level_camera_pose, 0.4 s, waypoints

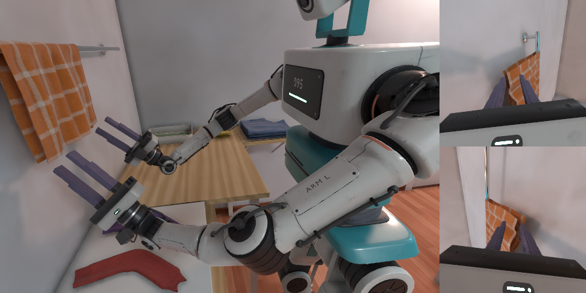R -388 213 708, -63 -73 -26, -74 67 -9, 39. L -354 220 453, -67 -74 9, 74 -66 9, 39. Base. Camera 1322, -2 40 92, 100 6 0
R403553427437427474426567491039 L412555363433426509574434509039 B500500500

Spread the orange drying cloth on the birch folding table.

R397546424437427474426567491039 L405546364
